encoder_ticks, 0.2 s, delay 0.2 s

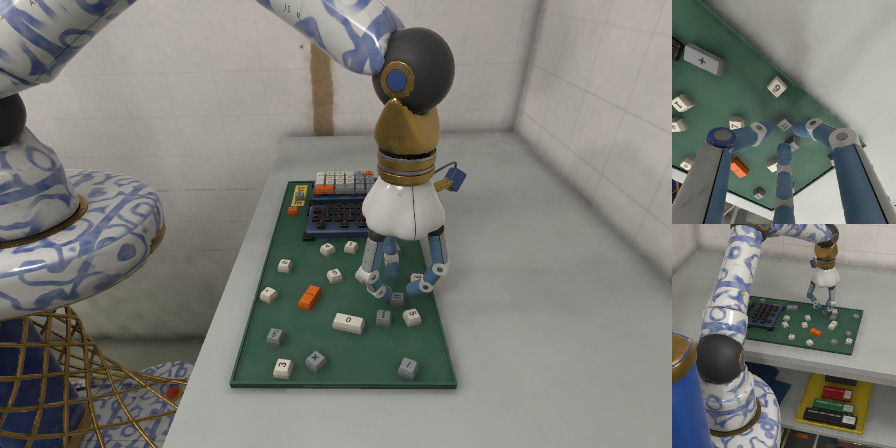R joints -7 52 -34 75 30 61 50, 611 -121 42, -1 0 -100, 17 -99 0, 24, tips 0 -20 146, 17 10 146, -17 10 146. Torso joints 498. Base. Camera 554 -497 372, -4 84 -54, 100 3 -3
1965,2641,1665,2905,2384,2747,2619,24,0,-20,146,17,10,146,-17,10,146,498,0,0,2048

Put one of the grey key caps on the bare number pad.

1964,2644,1667,2906,2385,2741,2618,24,0,-20,146,17,10,146,-17,10,146,498,0,0,2048
